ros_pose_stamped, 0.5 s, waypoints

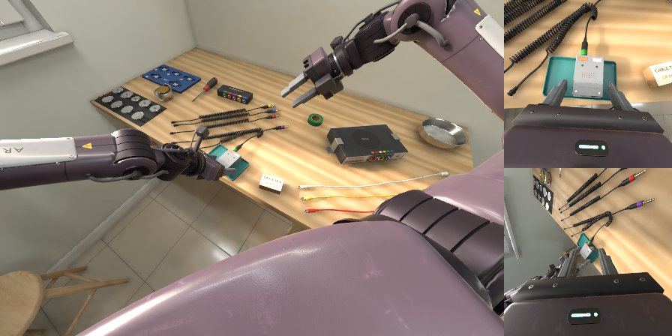R 479 -302 209, 37 59 -71, -23 -69 -69, 41. L 464 -67 30, 32 -57 -76, -88 -48 0, 78. Camera 121 -30 490, 52 -22 -82, -39 -92 0
right_pose: {position: {x: 0.4792, y: -0.3017, z: 0.2086}, orientation: {x: -0.908, y: 0.177, z: -0.137, w: 0.354}}
right_gripper: {position: 0.0405}
left_pose: {position: {x: 0.4641, y: -0.0669, z: 0.0303}, orientation: {x: 0.807, y: -0.477, z: 0.301, w: 0.178}}
left_gripper: {position: 0.0784}

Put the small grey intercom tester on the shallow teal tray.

right_pose: {position: {x: 0.4791, y: -0.3020, z: 0.2087}, orientation: {x: -0.908, y: 0.177, z: -0.137, w: 0.354}}
left_pose: {position: {x: 0.4452, y: -0.0489, z: 0.0973}, orientation: {x: 0.795, y: -0.474, z: 0.330, w: 0.182}}
